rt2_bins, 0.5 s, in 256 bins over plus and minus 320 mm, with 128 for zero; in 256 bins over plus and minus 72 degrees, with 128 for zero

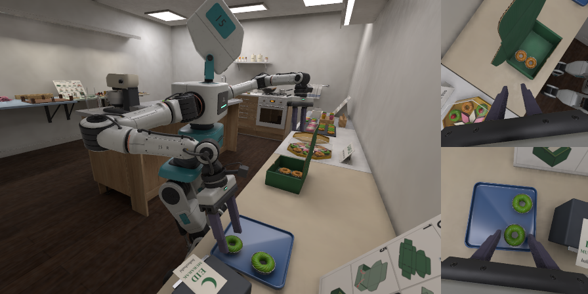R 307 -513 855, 31 -9 -95, -28 -96 0, 73. L 525 153 1031, 6 -20 -98, -88 -47 4, 35. Base. Camera 374 -955 1290, -22 91 -34, 97 25 4

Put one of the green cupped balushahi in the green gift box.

0 130 128 124 128 128 128 138 128 128 128 128 128 128 185 128 128 128
